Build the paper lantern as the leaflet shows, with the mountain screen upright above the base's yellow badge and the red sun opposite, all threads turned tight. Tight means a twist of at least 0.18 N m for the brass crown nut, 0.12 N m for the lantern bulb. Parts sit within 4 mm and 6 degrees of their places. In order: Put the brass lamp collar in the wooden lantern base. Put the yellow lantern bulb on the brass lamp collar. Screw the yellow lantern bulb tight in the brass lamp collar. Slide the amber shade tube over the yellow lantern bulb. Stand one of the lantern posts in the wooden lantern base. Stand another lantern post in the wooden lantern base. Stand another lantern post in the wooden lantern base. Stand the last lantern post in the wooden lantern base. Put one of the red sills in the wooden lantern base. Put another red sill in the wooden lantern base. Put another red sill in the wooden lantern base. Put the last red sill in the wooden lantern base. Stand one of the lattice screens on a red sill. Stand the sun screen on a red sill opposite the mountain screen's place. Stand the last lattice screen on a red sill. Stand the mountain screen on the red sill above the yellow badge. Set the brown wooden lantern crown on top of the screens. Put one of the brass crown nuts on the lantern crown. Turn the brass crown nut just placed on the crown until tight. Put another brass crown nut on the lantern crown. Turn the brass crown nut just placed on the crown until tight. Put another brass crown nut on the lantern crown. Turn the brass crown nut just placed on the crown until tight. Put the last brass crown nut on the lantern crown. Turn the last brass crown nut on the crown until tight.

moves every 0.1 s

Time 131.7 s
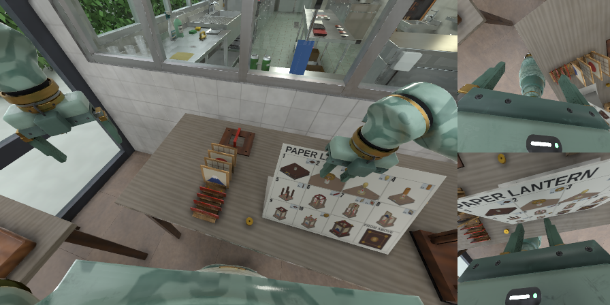C550 R568594302502600508597500477042e628553259 L414575309500600500586500550110e365532257

R459511505501482500500
R459511504501482501500
R460511503501482501500
R460511503501483500500
R459512503501483500500
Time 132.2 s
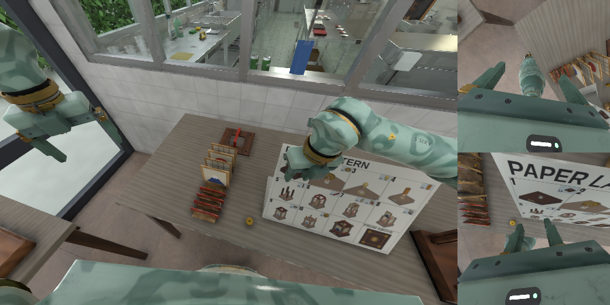C550 R545600304499600509599500511042e615559276 L414575309500600500586500550110e365532257

R458512502501482501500
R458513501502482501500
R459513500502482501500e471501522
R459514500501482501500
R459515500501482501500
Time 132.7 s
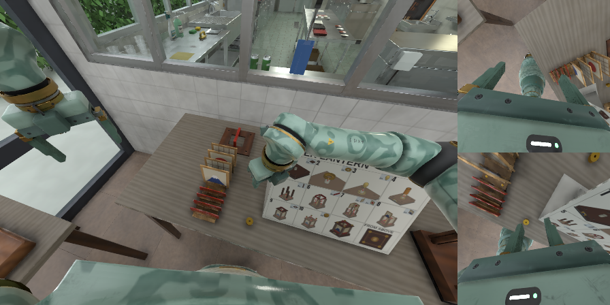C550 R525607304496599510591500541042e598561289 L414575309500600500586500550110e365532257

R458515499501482501500e467501516
R458516498501482501500e467500515
R459516497501482501500
R459516497501482501500
R458516497501482501500
